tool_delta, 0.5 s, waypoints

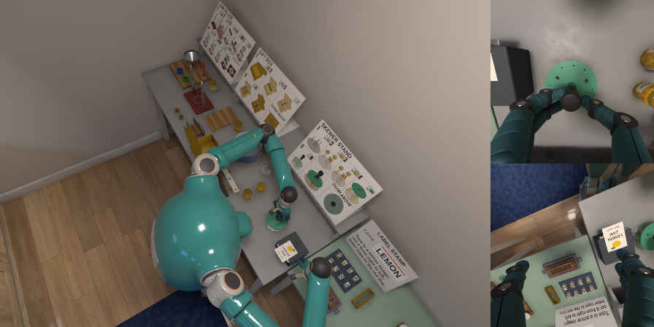R 329 1248 181, 1 100 0, -21 0 98, 126, tips 0 -75 146, 12 74 147, -12 74 147. L 273 1391 503, -1 100 -1, -48 1 88, 22, tips 0 20 146, 12 -18 147, -12 -20 147. Base. Camera 2280, 6 87 49, 100 -7 0

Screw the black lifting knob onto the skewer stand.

R500500500 L499500500499499439517t500508500i500490500m500492500 B500500500
